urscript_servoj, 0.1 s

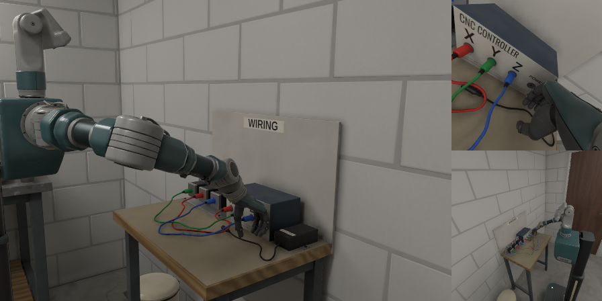R joints 93 86 -114 102 -119 37 -136, 505 -431 43, 1 5 -100, 98 -19 0, 33, tips 15 23 125, 21 71 125, 4 71 125, -13 72 122, -27 74 110. Torso joints 719. Base. Camera -237 -1168 459, 65 74 -16, 75 -66 1
servoj([1.6235, 1.4924, -1.9925, 1.7806, -2.0687, 0.6457, -2.3702])
rq_move(168)
set_thumb([0.015, 0.023, 0.125])
set_index([0.021, 0.071, 0.125])
set_middle([0.004, 0.071, 0.125])
set_ring([-0.013, 0.072, 0.122])
set_little([-0.027, 0.074, 0.110])
set_torso([0.719])
set_base([0.000, 0.000, 0.0000])

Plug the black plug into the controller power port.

servoj([1.5901, 1.4525, -2.0023, 1.7826, -2.1441, 0.6295, -2.2753])
rq_move(197)
set_thumb([0.015, 0.029, 0.125])
set_index([0.021, 0.066, 0.125])
set_middle([0.004, 0.067, 0.125])
set_ring([-0.013, 0.066, 0.122])
set_little([-0.027, 0.070, 0.110])
